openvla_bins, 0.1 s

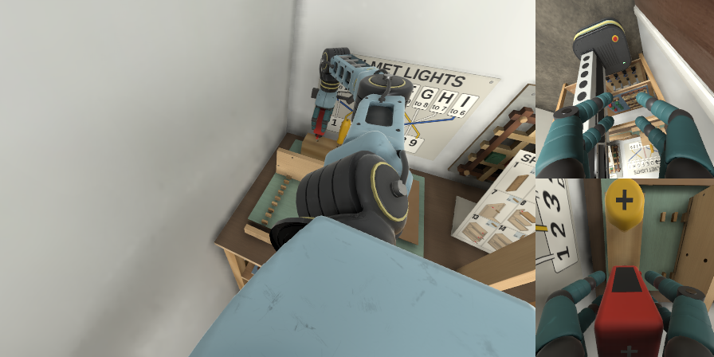R 201 -211 815, 0 65 76, -41 70 -59, 50, tips 19 -32 130, 19 34 131, -19 33 131, -19 -32 130. L -257 605 209, 30 13 95, -70 -64 31, 29, tips 19 22 131, 19 -23 131, -19 -23 131, -19 23 131. Base. Head -62 50. Camera 660, 0 -64 -77

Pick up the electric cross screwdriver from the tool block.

128 128 128 128 128 128 117 128 128 129 128 128 128 128 128 128 128 128 128 128 128 128 128 128 128 67 128 128 128 128 128 128 128 128 128 128 128 128 128 128 128 128 128
